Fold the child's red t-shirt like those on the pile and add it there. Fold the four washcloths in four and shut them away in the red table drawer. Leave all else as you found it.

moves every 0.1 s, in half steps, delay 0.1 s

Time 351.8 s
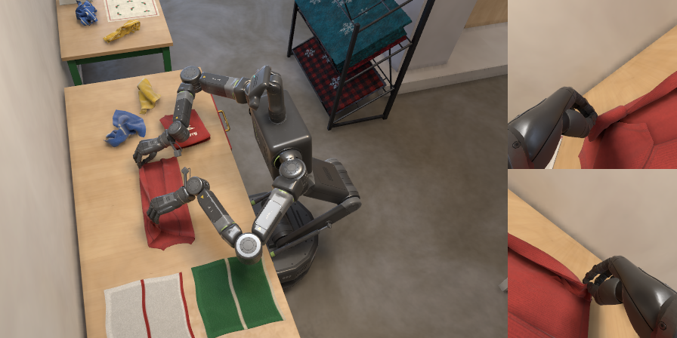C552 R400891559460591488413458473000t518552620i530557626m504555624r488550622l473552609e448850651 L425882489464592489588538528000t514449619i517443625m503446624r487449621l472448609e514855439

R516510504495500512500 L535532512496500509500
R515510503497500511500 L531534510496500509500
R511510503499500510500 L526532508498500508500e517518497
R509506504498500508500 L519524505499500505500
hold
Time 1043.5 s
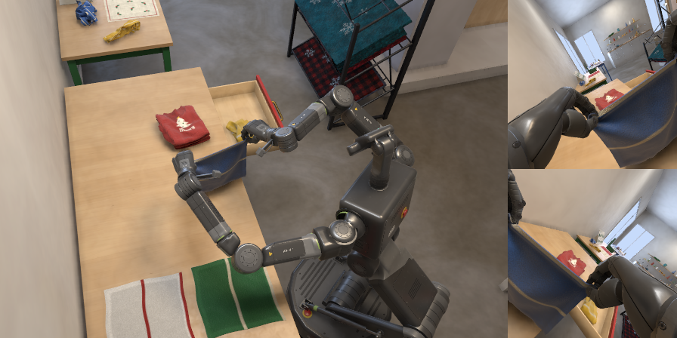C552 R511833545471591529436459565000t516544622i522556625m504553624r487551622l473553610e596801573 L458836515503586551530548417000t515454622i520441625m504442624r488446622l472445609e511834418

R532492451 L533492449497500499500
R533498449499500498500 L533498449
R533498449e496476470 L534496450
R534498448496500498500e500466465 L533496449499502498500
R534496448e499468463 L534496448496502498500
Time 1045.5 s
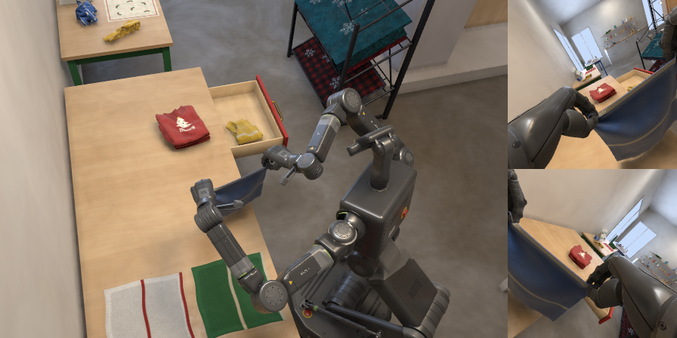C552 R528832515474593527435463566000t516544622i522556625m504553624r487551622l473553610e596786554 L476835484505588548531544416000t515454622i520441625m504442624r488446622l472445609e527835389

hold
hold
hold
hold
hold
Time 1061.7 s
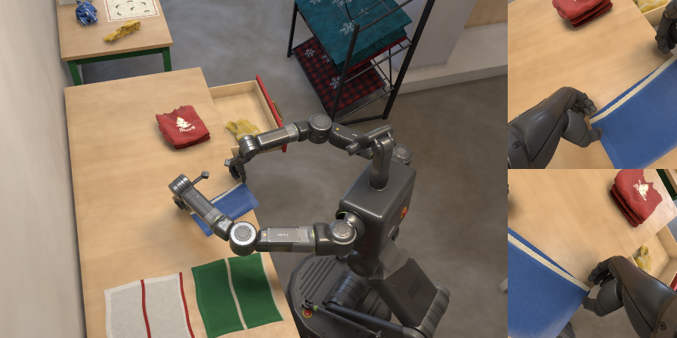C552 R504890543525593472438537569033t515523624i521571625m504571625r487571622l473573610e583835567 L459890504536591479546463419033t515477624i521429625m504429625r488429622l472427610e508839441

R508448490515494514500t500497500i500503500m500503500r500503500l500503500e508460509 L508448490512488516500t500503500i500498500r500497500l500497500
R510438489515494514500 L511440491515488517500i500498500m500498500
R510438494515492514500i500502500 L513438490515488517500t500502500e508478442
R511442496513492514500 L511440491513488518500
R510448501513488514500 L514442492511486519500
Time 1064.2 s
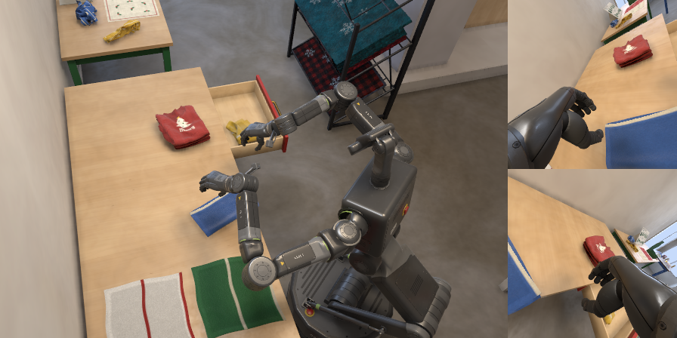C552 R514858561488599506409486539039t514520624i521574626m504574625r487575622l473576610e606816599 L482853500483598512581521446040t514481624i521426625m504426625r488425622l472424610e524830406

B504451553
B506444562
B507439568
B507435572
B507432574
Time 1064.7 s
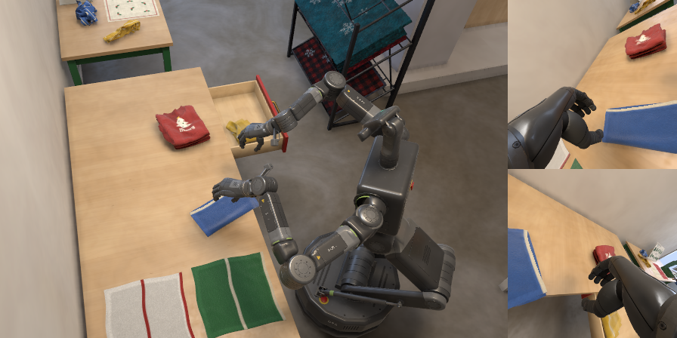C552 R513858559487599503403486520039t514520624i521574626m504574625r487575622l473576610e597816612 L493853492480598508590521463040t514481624i521426625m504426625r488425622l472424610e550830408

B507430576
B507432575
B507435573
B506439568
B505445560
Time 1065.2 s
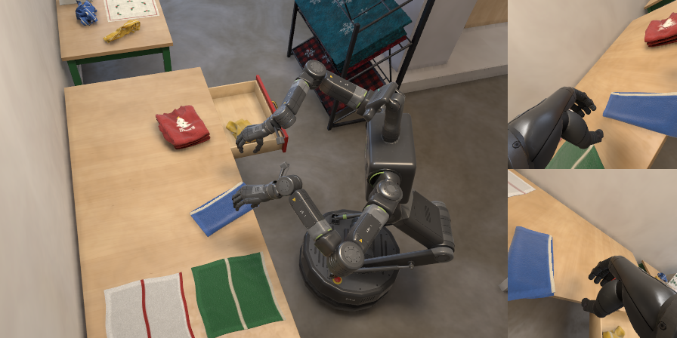C552 R512858554486599499401486491039t514520624i521574626m504574625r487575622l473576610e574816630 L512853485479598502597521491040t514481624i521426625m504426625r488425622l472424610e595830422

B504452553
L503496501 B504461543
B503470533
R501498497 B501480522
B500490511
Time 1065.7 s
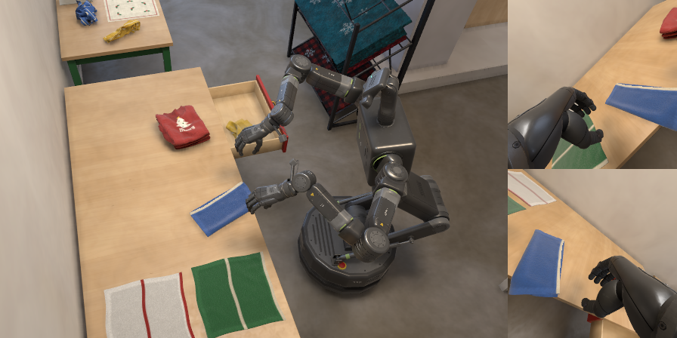C552 R511858552487599497404486477039t514520624i521574626m504574625r487575622l473576610e562816636 L522853484479598499598521506040t514481624i521426625m504426625r488425622l472424610e614830433

hold
hold
hold
hold
hold
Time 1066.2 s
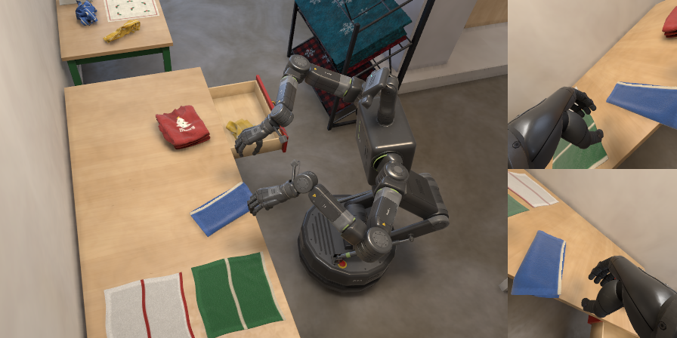C552 R511858551487599497404486476039t514520624i521574626m504574625r487575622l473576610e562816636 L523853483479598499598521506040t514481624i521426625m504426625r488425622l472424610e614830434

hold
hold
hold
R515506498497498506500 L504500502500502500500
R530516496495496512500 L504502502500504500500
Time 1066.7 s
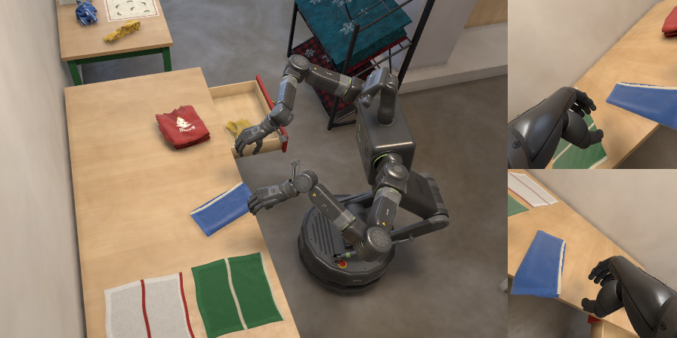C552 R512859551485599496404485476039t514520624i521574626m504574625r487575622l473576610e562816637 L523853483479598499598521506040t514481624i521426625m504426625r488425622l472424610e614830434

R547530493493492520500 L506504503501508502500
R557536490490490527500 L507504505499510503500
R561544485488490528500 L510508506499510503500
R556544486487490529500 L512508505499510503500
R549544485489488529500e495542503 L512510505500510500500
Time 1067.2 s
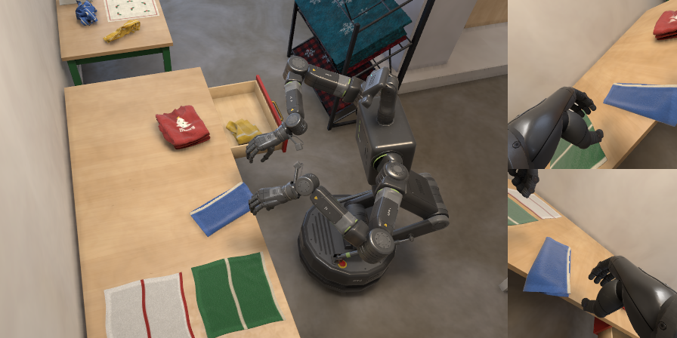C552 R524868548466593487412463471039t514520624i521574626m504574625r487575622l473576610e561824641 L524855484478597500597522499040t514481624i521426625m504426625r488425622l472424610e617831432

R544544488489488529500e495544499 L512510505500510500500
R537544488489490529500e494550494 L515510505501510502500
R534546487488490530500i500499500r500499500e494558494 L515510505501510502500
R528542488488488530500 L516508507499512503500
R524544490488488530500 L516510507499512503500
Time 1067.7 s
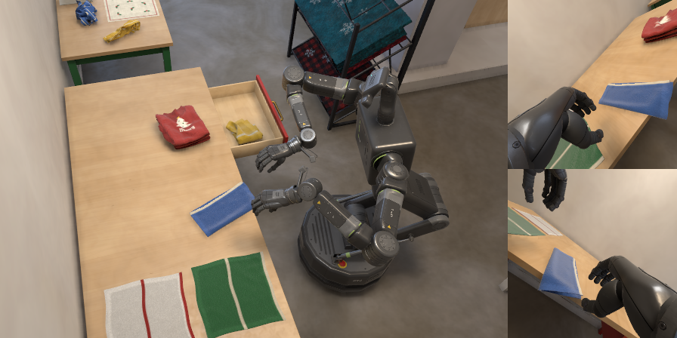C552 R532878544446580474427440468039t514520624i521574626m504574625r487574622l473576610e560836640 L527858485477597503597523490040t514481624i521426625m504426625r488425622l472424610e621833431

R517544493488490530500 L517510506499510503500
R513544490487490529500t501501500m500499500l500499500e503558494 L516510507500510500500
R507544492487490526500e506552494 L518510511501510502500
R500542493486490524500i500499500e507550496 L516512516501510502500
R493542492486490524500e509550495 L518512522499510503500
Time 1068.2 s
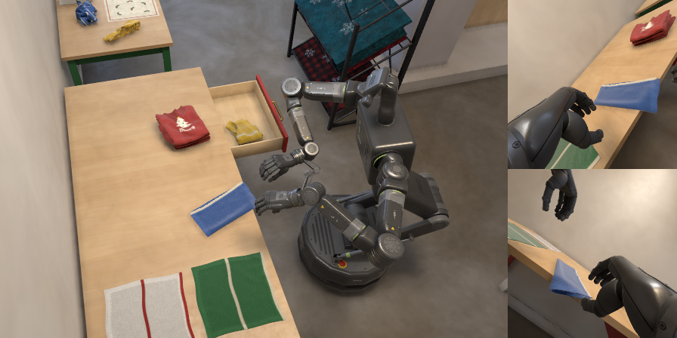C552 R534888541433564463444423469038t515520624i521573626m504573625r487574622l473576610e561848639 L531861486475597505595525482040t514481624i521426625m504426625r488425622l472424610e625834430

R488542491486488524500t500501500r500499500e509548492 L516512528499510503500
R481542488485488522500e509544488 L516512535502510503500
R478542490487490521500e509544483 L517512537502510503500
R479536492489492518500e506536483 L515510533501508502500
R484526496492494514500 L511506526500506500500
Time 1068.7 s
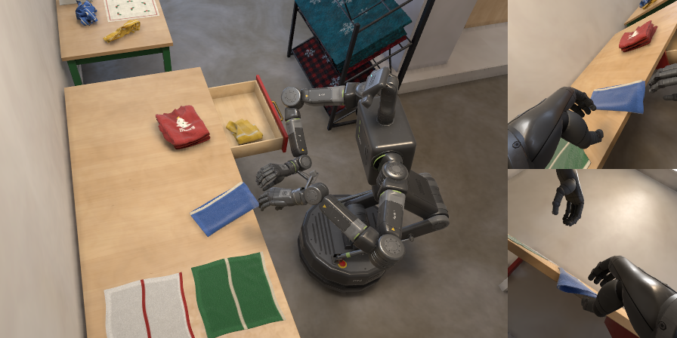C552 R528899538426544449464410475036t515521624i521572625m504573625r487573622l473576610e563862637 L534865494474596508593527474040t514481624i521426625m504426625r488425622l472424610e626835430

R492512498 L507502517500504500500
L504500507
hold
hold
hold
hold
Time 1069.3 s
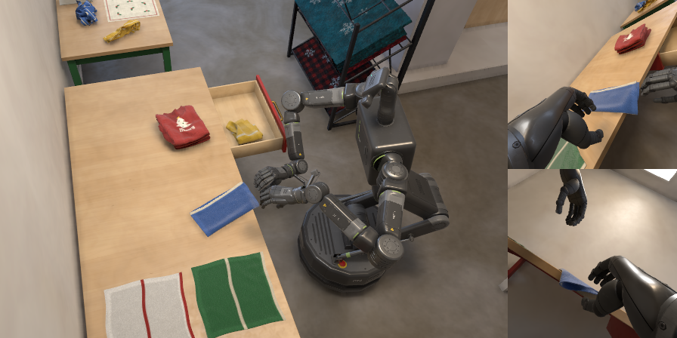C552 R527901537425541447467409476036t515521624i521572625m504573625r487573622l473576610e564863636 L535866496474596508592527472040t514481624i521426625m504426625r488425622l472424610e625835430

hold
L500496500
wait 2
L502498503
R501498502
hold
R495498499 L501498502
R484500493
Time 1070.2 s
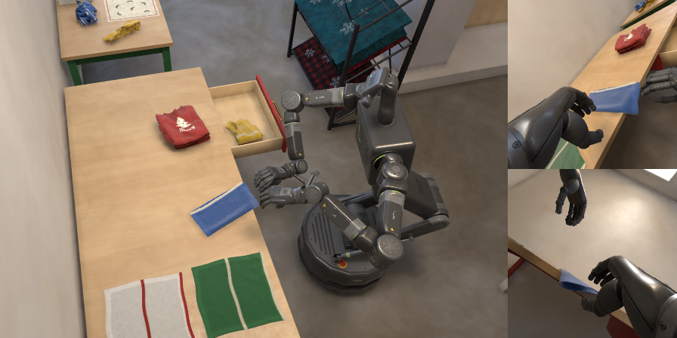C552 R527901537425541448467409476036t515521624i521572625m504573625r487573622l473576610e564863636 L535866496474596508592527472040t514481624i521426625m504426625r488425622l472424610e625835430

R477500488
R476500486
R476498486
R479498487e496496481
R479498487e496494481
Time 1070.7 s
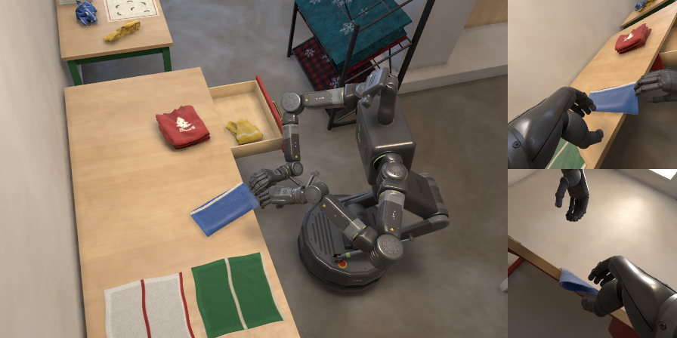C552 R521901534425541447467409476036t515521624i521572625m504573625r487573622l473576610e563864633 L535866496474596508592527472040t514481624i521426625m504426625r488425622l472424610e625835430

R479498487e496496481
R480498486e498502485
R481496488e503508489
R482496489e505512493
R489496493e505514497
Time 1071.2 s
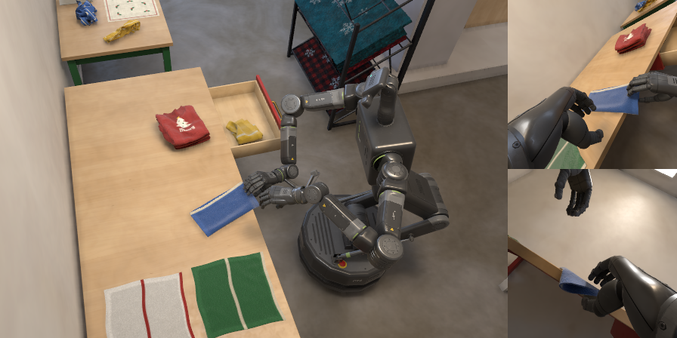C552 R515901530425541448467409476036t515521624i521572625m504573625r487573622l473576610e563864629 L535866496474596508592528472040t514481624i521426625m504426625r488425622l472424610e625835430

R495500496e503514498
hold
R498496501
hold
R501496502t500502500i500498500m500499500r500498500l500497500
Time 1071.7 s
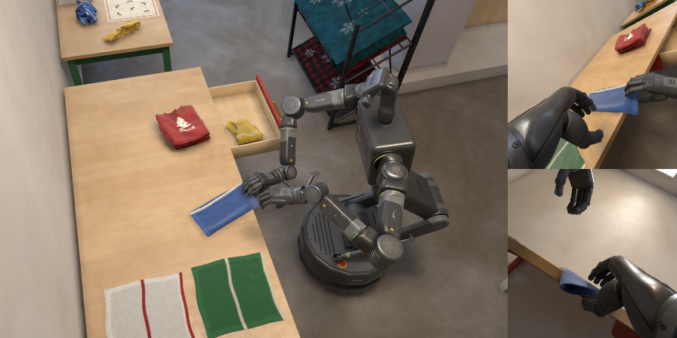C552 R514901529425541448467409476036t515521624i521572625m504573625r487573622l473576610e564866629 L535866496474596508592527472040t514481624i521426625m504426625r488425622l472424610e625835430

Rt501511498i500494499m500497499
Rt500503500i500498500m500499500r500498500
Rt500511497i500494498m500496499r500494500l500494500
Rt501516496i500491498m500494499r500494500l500494500
R504494502t502523492i500487497m501492498r500495500
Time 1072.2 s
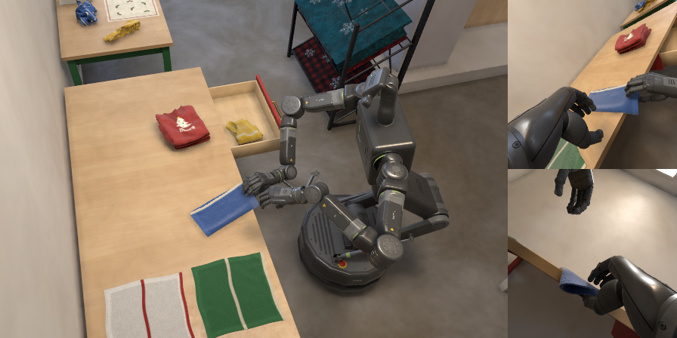C552 R514902529426541448466409476022t516529623i521564624m504568624r487567622l473569610e564866629 L535866496474596508592527472040t514481624i521426625m504426625r488425622l472424610e625835430

Rt502522493r500497500l500497500
R504488502t502524491i499489497m500495499r500497500l500497500
R505486504t501520494i499492498m500497500r500497500l500496500
R506486503t502525490i499490497m500496499r500496500l500496500
R507486505t502528489i500490497m500495499l500497500
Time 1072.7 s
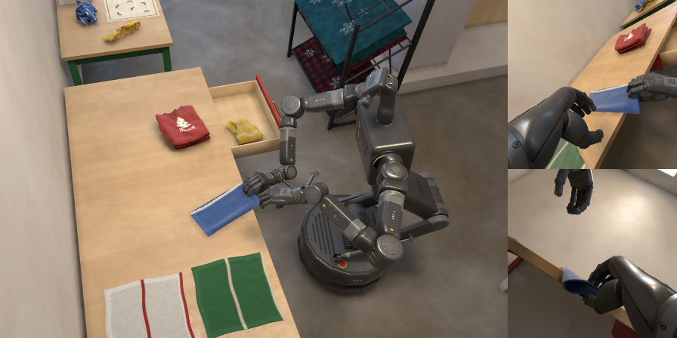C552 R514901529426541447466409476017t516529624i520560624m504562623r487562622l473564610e564866629 L535866496474596508592527472040t514481624i521426625m504426625r488425622l472424610e625835430

R507486505t503529489i500490497r500497500l500497500
R508484507i500490497
R510484506t503531488i499489497m500496499r500497500l500498500
Rm500496499r500497500l500498500
Rt501517493i499489497m500497500r500497500l500498500
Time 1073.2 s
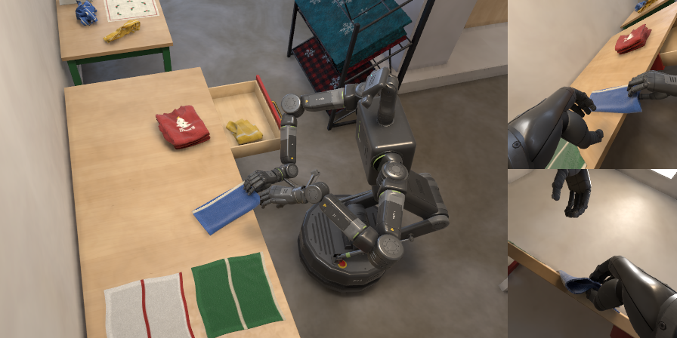C552 R516899530425540447467409477000t516543621i521558624m504557623r487558622l473560610e563865630 L535865496473596508592528472040t514481624i521426625m504426625r488425622l472424610e626835430

Rt502517493i500488496m500497500l500498500
R501500502i500487495m500497499r500498500l500498500
Rt502518492i500486495m500495499r500498500l500497500
Rr500498500
Ri499485495
Rt502519491m501495498r500498500
Ri499484494l500499500
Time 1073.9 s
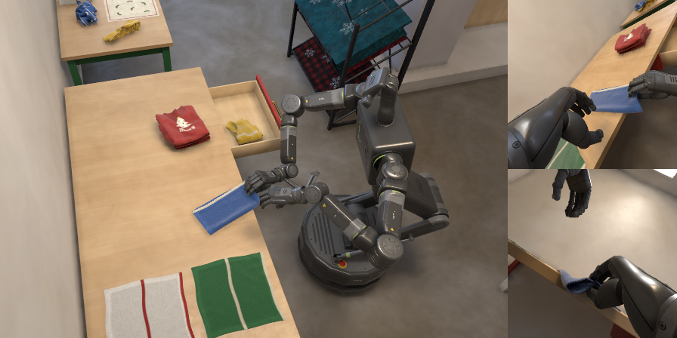C552 R516899530425541447467409476000t517544622i521558625m504556624r487553622l473555610e563865630 L535866496474596508592527472040t514481624i521426625m504426625r488425622l472424610e625835430

Rt502520491
Rm500495498
R501496502l499499500
R500486500502500496500m500494498r500499500 L503494501
R499470498505502493500i499483494 L502490499
R496450498508502486500e487454510 L503486498499500503500
R496434498511504482500t502521490l500499500e483438510 L504484495
R495426496514504480500i499483493m500494497r500499500e482428508 L506482494
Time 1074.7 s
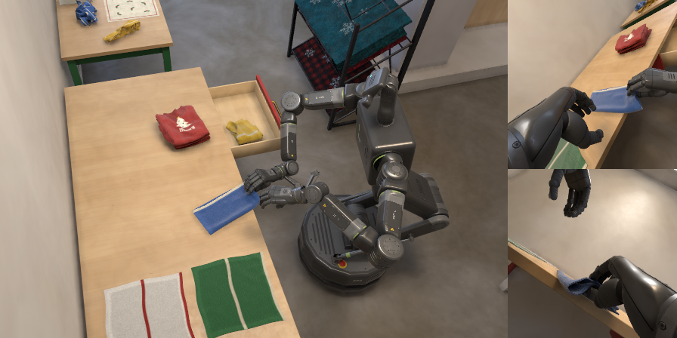C552 R515895529427546449462411474000t517543622i521558626m504555624r487552622l472554610e562861632 L535865495473596508592528472040t514481624i521426625m504426625r488425622l472424610e626835430

R496428498516504479500e485426506 L504484495501500502500
R495428499516504479500e488422503 L502484496
R497428499513504479500e492418498 L505484497
R500430500513506479500l500499500e495418496 L505484497501500502500
R498428501513506479500e499416494 L507484496501502502500
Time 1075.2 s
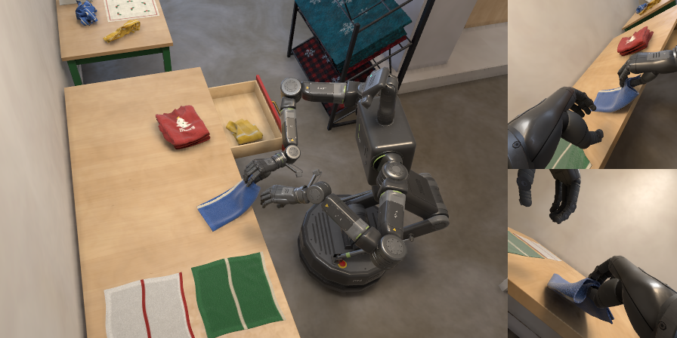C552 R514879529435564459446423465000t517543622i523557626m504554624r487551622l472553610e559842633 L535861494472596508592529472040t514481624i521426625m504426625r488425622l472424610e628835429

R499430505513506479500e502414496 L507486496500504504500
R497428506512506477500 L509486495500504504500
R497428511512508477500 L510486497500504504500
R495428512514508476500 L512486497
R495432515514508476500 L511486498502504503500
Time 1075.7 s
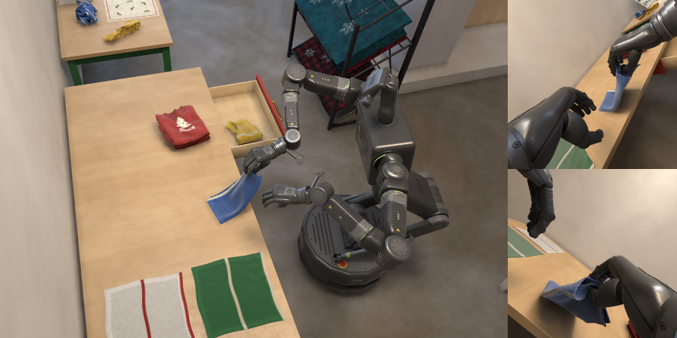C552 R513861530448580470430440461000t517543622i523557626m504554624r487551622l472552610e560818632 L537858492469595510590532470040t514481624i521426625m504426625r488425622l472424610e632834428

R493432516512508477500e521422492 L512486500502504503500
R494436517511508480500 L510486501502504503500
R495436519511506480500 L509486504499504503500
R501440522511506480500 L509486504499504503500
R504442527508506479500 L507484505501506502500
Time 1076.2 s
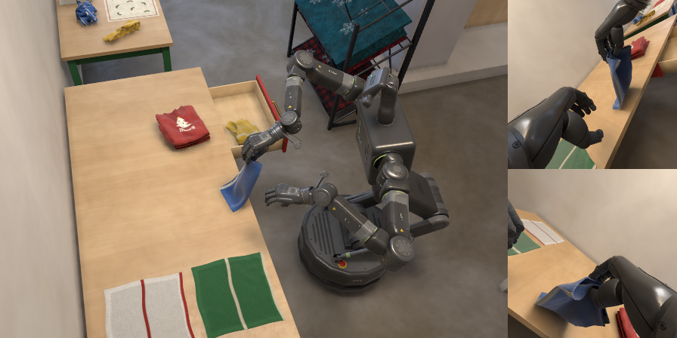C552 R512846534463591482418459460000t517543622i523557626m504554624r487551622l472552610e565803631 L539855492467594512588535467040t514481624i521426625m504426625r488425622l472424610e634834428

R511444535508506482500 L506484503501506502500
R516446539508506482500 L506484503502506503500
R518446543508506482500e522464515 L509486504
R519450544508506482500e522466515 L509486504501504502500
R517458541507506484500m501495498e517476513 L508486502501504502500
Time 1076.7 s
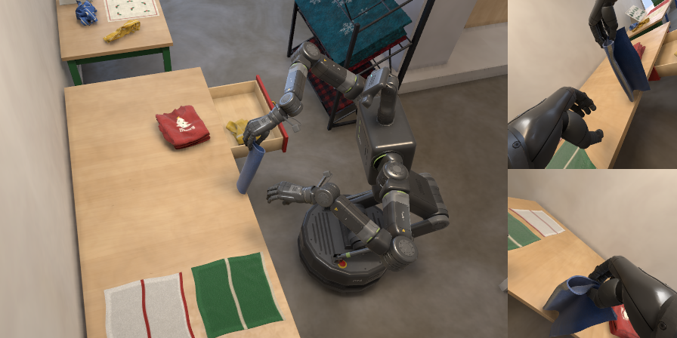C552 R515834542476596489411473462000t517543622i523557626m504554624r487551622l472552610e569796634 L540852492466593514586537465040t514481624i521426625m504426625r488425622l472424610e636834428

R514470531505504488500 L505488501
R508482518503502494500
hold
hold
hold
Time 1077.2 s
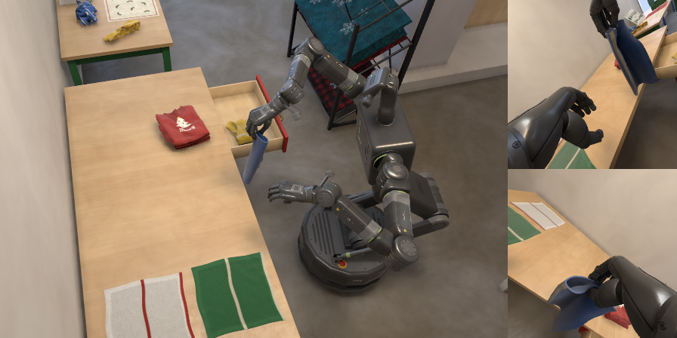C552 R518828548484598493408483464000t517543622i523557626m504554624r487551622l472552610e572793636 L541851492466593515585538463040t514481624i521426625m504426625r488425622l472424610e637834427

hold
hold
hold
hold
hold
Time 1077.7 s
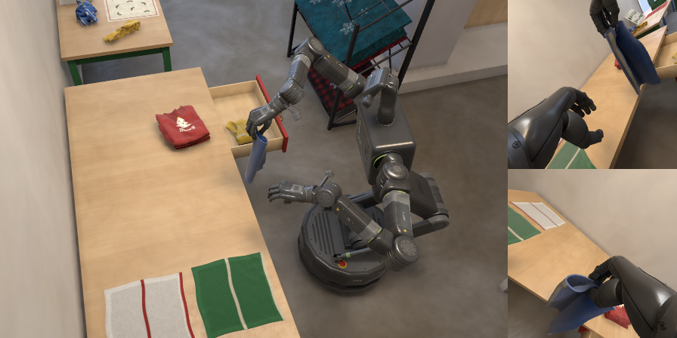C552 R518828548484598494408483464000t517543622i523557626m504554624r487551622l472552610e572793636 L541851492466593515585537463040t514481624i521426625m504426625r488425622l472424610e637834427

B501495499
B503485498
B506473497
B509462496
L500496512 B511452495
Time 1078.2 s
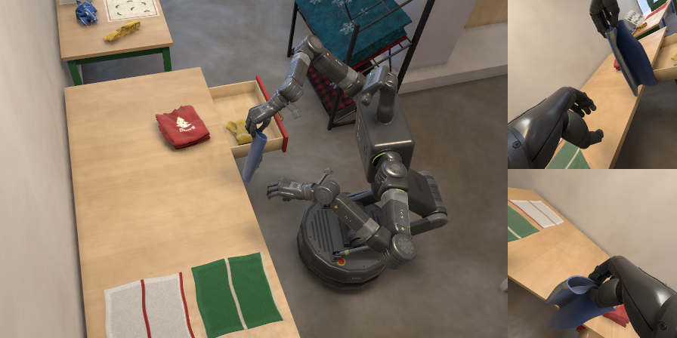C552 R516828556484598494408483464000t517543622i523557626m504554624r487551622l472552610e570793648 L539851500466593516585538463040t514481624i521426625m504426625r488425622l472424610e632834437

B512445494
B513439493
B514437493
B515435493
B515434492
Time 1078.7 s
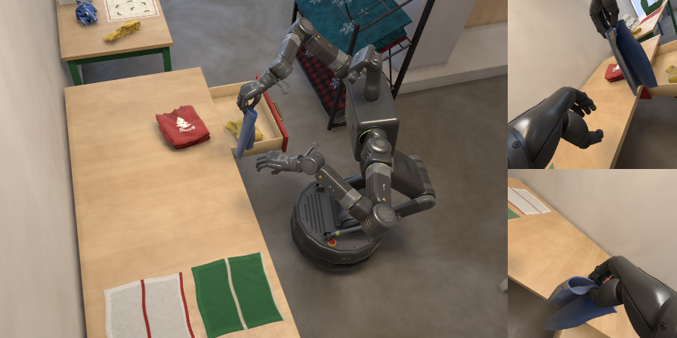C552 R507828590484598494407482467000t517543622i523557626m504554624r487551622l472552610e563793681 L529851534466593516584538461040t514481624i521426625m504426625r488425622l472424610e621834470

B514436492
B513440493
B512446494
B510454495
B508463496
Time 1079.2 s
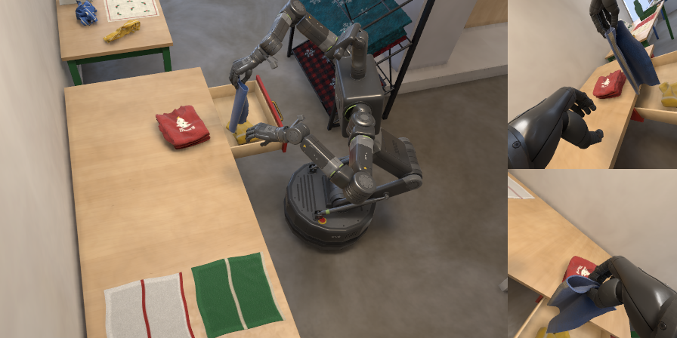C552 R499828626483598494407482469000t517543622i523557626m504554624r487551622l472552610e557793713 L519851569467593517583537459040t514481624i521426625m504426625r488425622l472424610e610834500

B506474497
B503485498
hold
hold
hold
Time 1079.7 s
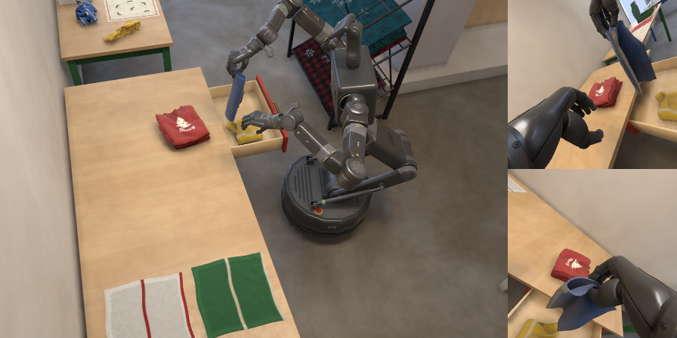C552 R496828637483598494406482470000t517543622i523557626m504554624r487551622l472552610e556793721 L516851580467593517583537458040t514481624i521426625m504426625r488425622l472424610e608834508

hold
hold
L501496506498502501500
L502496503
hold
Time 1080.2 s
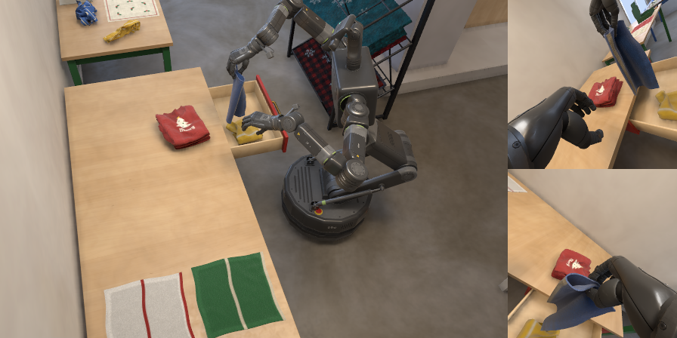C552 R496828636483598495406483470000t517543622i523557626m504554624r487551622l472552610e556793721 L516851579467593517582537457040t514481624i521426625m504426625r488425622l472424610e608834508

hold
hold
hold
hold
hold
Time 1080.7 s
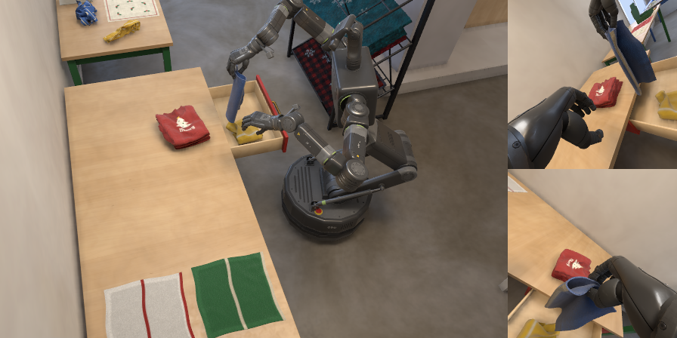C552 R496828636483598495406483470000t517543622i523557626m504554624r487551622l472552610e556793721 L516851579467593517582538457040t514481624i521426625m504426625r488425622l472424610e608834508

hold
hold
hold
hold
hold
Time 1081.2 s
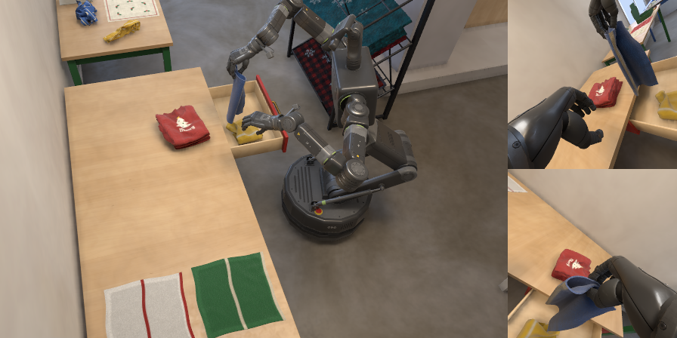C552 R496828636483598495406483470000t517543622i523557626m504554624r487551622l472552610e556793721 L516851579467593517582538457040t514481624i521426625m504426625r488425622l472424610e608834508

hold
hold
hold
hold
hold
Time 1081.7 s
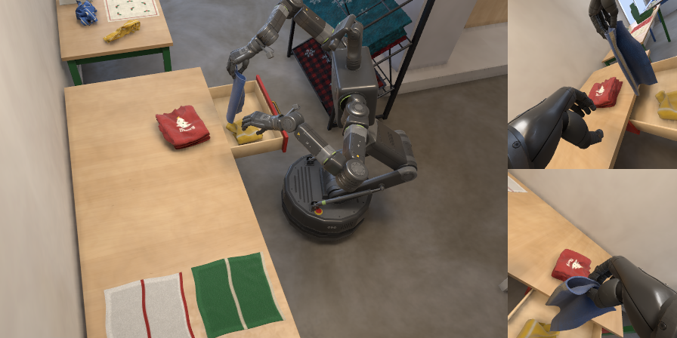C552 R496828636483598495406483470000t517543622i523557626m504554624r487551622l472552610e556793721 L516851579467593517582538457040t514481624i521426625m504426625r488425622l472424610e608834508

hold
hold
hold
hold
hold
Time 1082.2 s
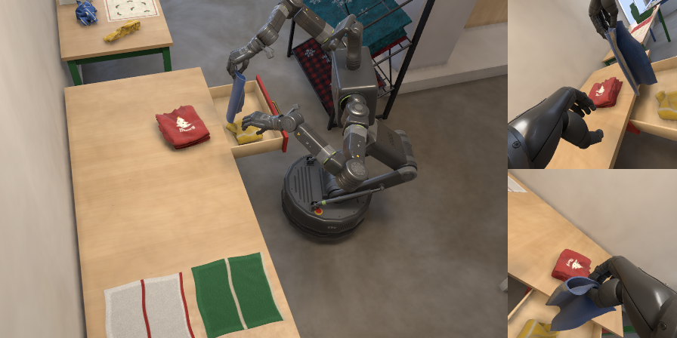C552 R496828636483598495406483470000t517543622i523557626m504554624r487551622l472552610e556793721 L516851579467593517582538457040t514481624i521426625m504426625r488425622l472424610e608834508

hold
hold
hold
hold
hold
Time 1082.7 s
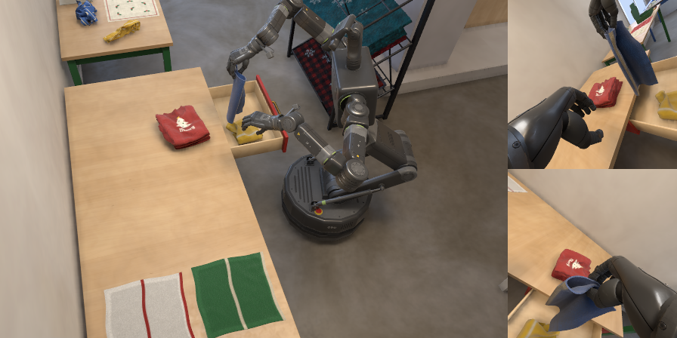C552 R496828636483598495406483470000t517543622i523557626m504554624r487551622l472552610e556793721 L516851579467593517582538457040t514481624i521426625m504426625r488425622l472424610e608834508

hold
R506504515 L501498506
R510512529 L503498512499502498500
R514520548 L504500519
R516526560501500497500 L503500521499504498500
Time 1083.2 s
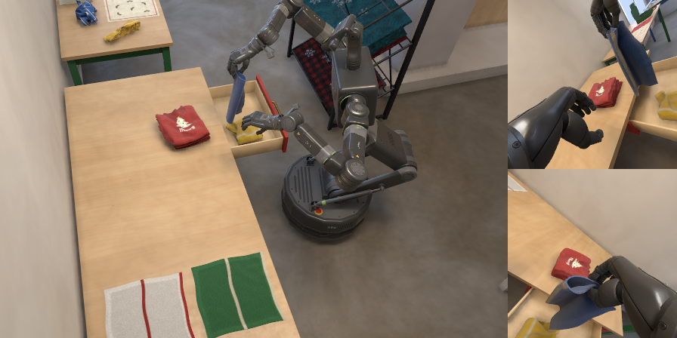C552 R497830639483598495406482470000t517543622i523557626m504554624r487551622l472552610e557794726 L516851580467593517582537456040t514481624i521426625m504426625r488425622l472424610e606834508

R519530565 L504500523499504498500
R519530565e521514560 L504500523498504497500
R518530563 L504502523
R517528562501500497500 L503502521498502497500
R518530559 L501502522498504497500
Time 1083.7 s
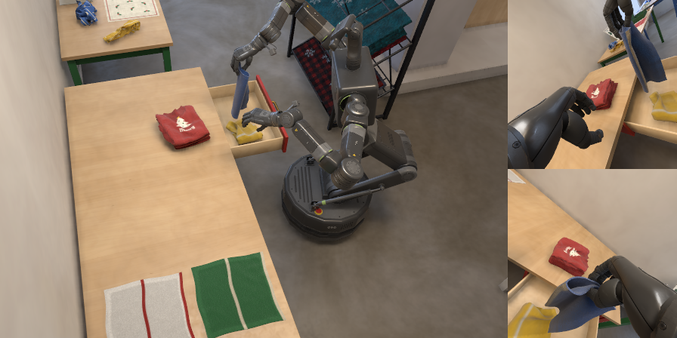C552 R501837653484599495406483470000t517543622i523557626m504554624r487551622l472552610e560797738 L517852585469594517582535454040t514481624i521426625m504426625r488425622l472424610e603833509

R515530558501500497500 L500500521498504497500
R514530556501498497500 L502500520
R516528555 L503502521499504498500
R515528554501500497500 L503502521498504497500
R515530554e529520541 L502502520498504497500
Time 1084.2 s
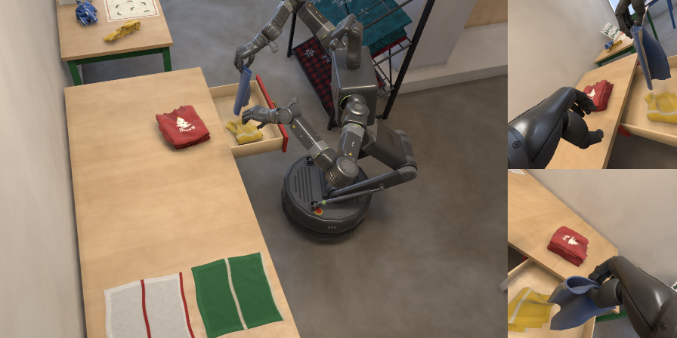C552 R505845668486599495406486469000t517543622i523557625m504554624r487551622l472552610e567805752 L517853590473595517581532451040t514481624i521426625m504426625r488425622l472424610e597833511

R513530555e530520540 L501502518498504497500
R514528556502500499500 L501502518497506499500
R514528556501500497500 L501500518497506499500
R514530559 L503502517499506498500
R513528557501500497500 L502504515498506497500
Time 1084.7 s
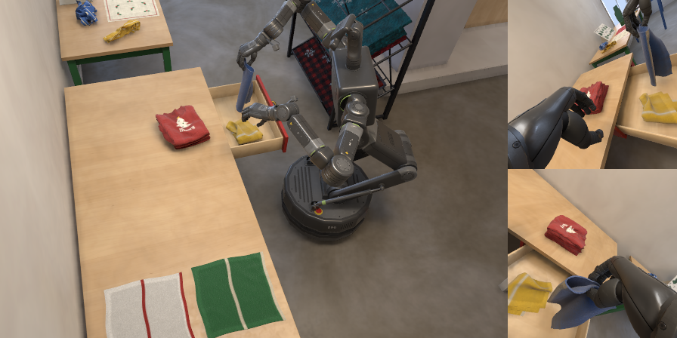C552 R508853681488599496406487469000t517543622i523557625m504554624r487551622l472552610e575812763 L517854595475596516579530447040t514481624i521426625m504426625r488425622l472424610e593833512

R512528553 L500504516498506497500
R510528545 L500504516498506497500
R509528539502500499500 L500502516499506498500
R507526528501500497500 L502502515499506498500
R505526516 L503504517499506498500
